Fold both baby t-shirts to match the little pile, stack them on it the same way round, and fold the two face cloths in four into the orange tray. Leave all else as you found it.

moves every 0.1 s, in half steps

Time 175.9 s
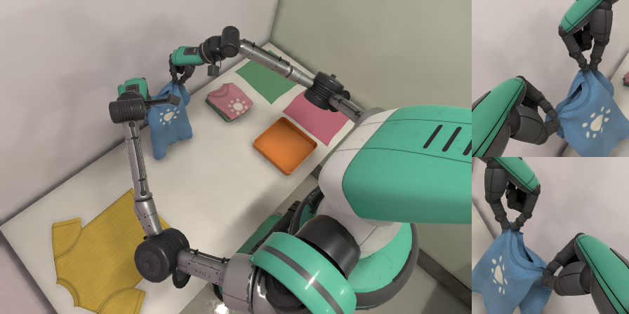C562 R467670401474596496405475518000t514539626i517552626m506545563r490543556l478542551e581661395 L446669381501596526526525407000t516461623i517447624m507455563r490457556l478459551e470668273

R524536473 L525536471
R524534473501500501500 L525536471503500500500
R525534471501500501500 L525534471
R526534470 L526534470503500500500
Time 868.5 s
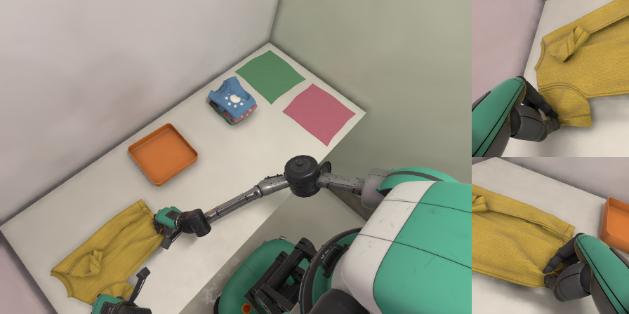C562 R455744301475593472428501569000t512542622i518554624m507545563r490543556l478542551e561678330 L428743249499600497598501480000t514462625i517448626m507456568r490460560l479461555e481654176

Lm500500497r500499497l500500498
R500508503 Lm500500497l500499498
hold
R501510504 Lm500499498r499499499l500499499
L501506499l500499499
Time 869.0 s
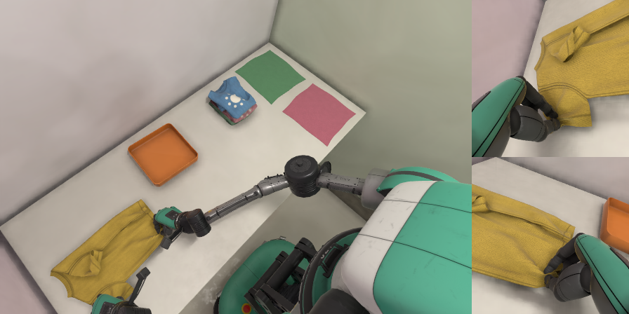C562 R455744301475593472428501569000t511542622i517554624m507545563r490543556l478542551e561678330 L428743249499600497598501480000t514462625i517448626m507456563r490459557l478459552e481654176

Lm500499499r499499499
Lr500499499l500499499
hold
L499508499r500498499
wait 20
R500506503 L497500500500500497500
R500504503499502499500 L496494501499502496500
